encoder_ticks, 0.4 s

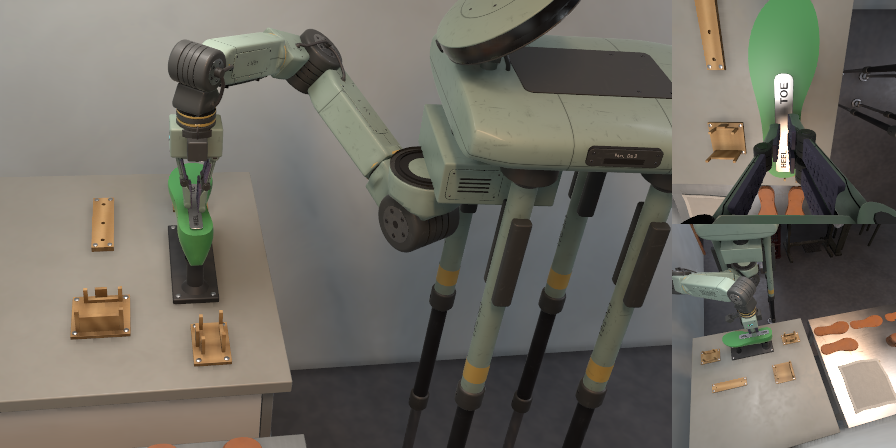R joints 58 115 -63 106 -57 105 143, 623 22 171, 1 1 -100, -100 -10 -1, 9. Torso joints 605. Base. Camera 584 1336 1072, -13 -80 -58, -99 9 9
2713,3362,1331,3253,1399,3246,3674,9,605,0,0,2048

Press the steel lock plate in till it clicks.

2711,3364,1325,3253,1400,3247,3674,9,603,0,0,2048
